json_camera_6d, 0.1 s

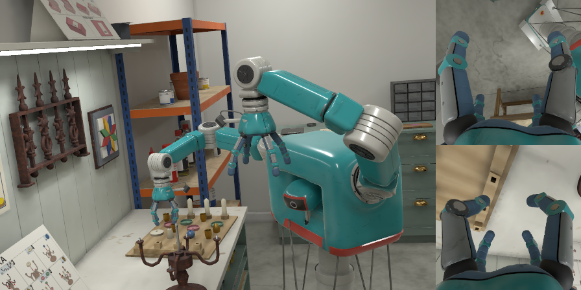R -193 274 1829, 8 99 12, -60 14 -79, 71, tips 0 -43 123, 42 0 123, 0 42 123, -42 0 123. L 97 47 1149, 9 98 20, -39 -15 91, 126, tips 0 73 123, 73 0 123, 0 -73 123, -73 0 123. Base. Camera 774, -9 -98 -20
{"right": {"position": [-0.193, 0.274, 1.829], "rotation": [0.797, 0.010, -0.604, -0.599, 0.143, -0.788], "gripper": 0.071, "thumb": [0.000, -0.043, 0.123], "index": [0.042, 0.000, 0.123], "middle": [0.000, 0.042, 0.123], "ring": [-0.042, 0.000, 0.123]}, "left": {"position": [0.097, 0.047, 1.149], "rotation": [-0.915, 0.160, -0.371, -0.394, -0.150, 0.907], "gripper": 0.126, "thumb": [0.000, 0.073, 0.123], "index": [0.073, 0.000, 0.123], "middle": [0.000, -0.073, 0.123], "ring": [-0.073, 0.000, 0.123]}, "base": [0.000, 0.000, 0.000]}

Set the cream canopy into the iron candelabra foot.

{"right": {"position": [-0.210, 0.282, 1.891], "rotation": [0.839, 0.014, -0.545, -0.540, 0.161, -0.826], "gripper": 0.072, "thumb": [0.000, -0.042, 0.123], "index": [0.042, 0.000, 0.123], "middle": [0.000, 0.043, 0.123], "ring": [-0.043, 0.000, 0.123]}, "left": {"position": [0.097, 0.047, 1.149], "rotation": [-0.915, 0.160, -0.371, -0.394, -0.150, 0.907], "gripper": 0.126, "thumb": [0.000, 0.073, 0.123], "index": [0.073, 0.000, 0.123], "middle": [0.000, -0.073, 0.123], "ring": [-0.073, 0.000, 0.123]}, "base": [0.000, 0.000, 0.000]}
